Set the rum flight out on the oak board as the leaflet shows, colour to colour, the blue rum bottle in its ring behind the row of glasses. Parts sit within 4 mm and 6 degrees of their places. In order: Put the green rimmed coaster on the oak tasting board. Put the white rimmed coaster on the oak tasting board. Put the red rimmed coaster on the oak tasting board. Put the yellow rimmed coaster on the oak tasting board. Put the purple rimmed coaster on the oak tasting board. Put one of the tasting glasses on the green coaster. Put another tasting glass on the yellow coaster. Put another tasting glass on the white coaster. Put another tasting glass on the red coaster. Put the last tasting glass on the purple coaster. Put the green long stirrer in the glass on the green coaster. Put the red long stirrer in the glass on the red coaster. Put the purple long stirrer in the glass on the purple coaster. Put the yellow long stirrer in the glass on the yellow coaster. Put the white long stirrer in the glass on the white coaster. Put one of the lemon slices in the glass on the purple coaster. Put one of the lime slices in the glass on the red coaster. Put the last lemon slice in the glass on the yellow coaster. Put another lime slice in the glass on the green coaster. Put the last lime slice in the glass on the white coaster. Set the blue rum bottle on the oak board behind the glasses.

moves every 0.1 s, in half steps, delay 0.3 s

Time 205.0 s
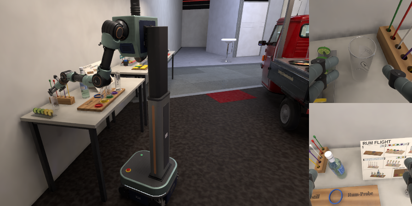C522 R379534714425564518523500597126t500424645i512574647m488574647e466563700 L296619608432565535546500589066t500542646i512459646m488459646e407577554

L492508504t500488500i500512500m500512500
Lt500499499i500500499m500500499
L501498498t500494498i500503499m500503499
Lt500487496i500508498m500507498
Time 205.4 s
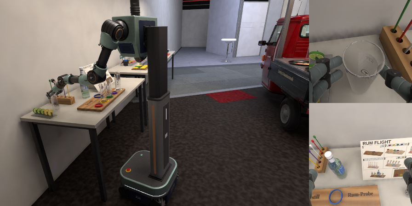C522 R379534714425564517523500597126t500424645i512574647m488574647e466563700 L290626611432564535546500589047t500533646i512469647m488469647e401574558

Lt500484496i500511498m500511498
hold
Lt500484496i500514497m500514497
hold
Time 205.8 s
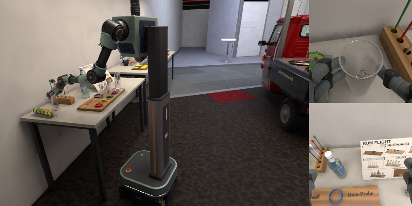C522 R379534714425564518523500597126t500424645i512574647m488574647e466563700 L289626611432564535546500589045t500531645i512469646m488469646e401574558

L502496497m500513497
L501484498
L503470500
L513462505500506500500
L531462509500512500500
L551458512500520503500
